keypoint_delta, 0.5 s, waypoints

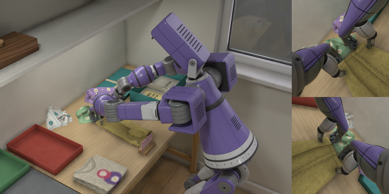R -212 1265 1721, 8 100 -2, -99 9 14, 34, tips 15 22 124, 21 71 125, 4 72 125, -13 72 122. L -276 1265 1647, 4 100 -7, 58 -8 -81, 33, tips 15 -22 125, 21 -70 126, 4 -71 126, -13 -72 122. Base. Camera 1281, 0 55 83, 100 0 0

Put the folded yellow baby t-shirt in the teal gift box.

R500503500492500501510499498t500505500i500495500m500496500r500493500 L500504499493501508506500490t500493500i500504500m499506500r500507500 B500500500
